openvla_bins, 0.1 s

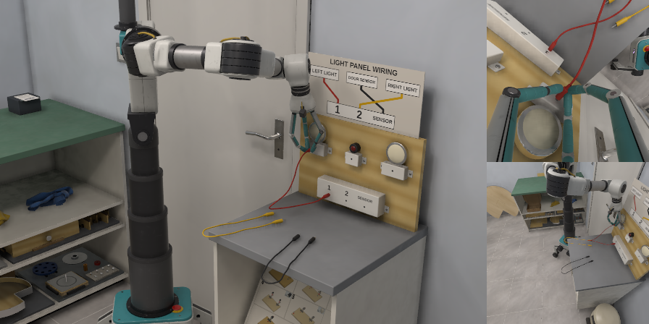R 212 -44 2190, 15 86 49, -83 -16 54, 6, tips 0 -16 199, 7 2 198, -4 2 198. Base. Camera 927, 0 -94 -35

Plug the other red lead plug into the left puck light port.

128 128 128 129 128 127 8 128 125 129 130 130 129 127 130 129 128 128 128
